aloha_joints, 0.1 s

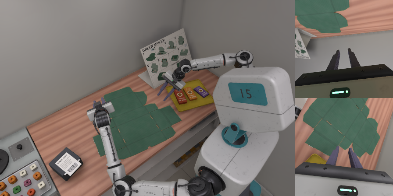R joints 122 41 -124 93 -62 51 -59, 567 -152 115, 29 36 -89, 93 11 34, 40. L joints 66 34 -39 78 61 -56 9, 744 189 209, 78 -43 -46, 39 90 -17, 34. Torso joints 318. Base. Camera 2 571 1108, 47 -48 -74, -72 -69 0
[1.153, 0.598, -0.680, 1.369, 1.071, -0.984, 0.165, 0.26, 2.124, 0.712, -2.165, 1.628, -1.076, 0.885, -1.035, 0.31, 0.318, 0.000, 0.000, 0.000]

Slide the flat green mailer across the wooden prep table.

[1.112, 0.568, -0.558, 1.339, 1.080, -1.158, 0.159, 0.26, 2.124, 0.712, -2.165, 1.629, -1.076, 0.886, -1.035, 0.31, 0.318, 0.000, 0.000, 0.000]
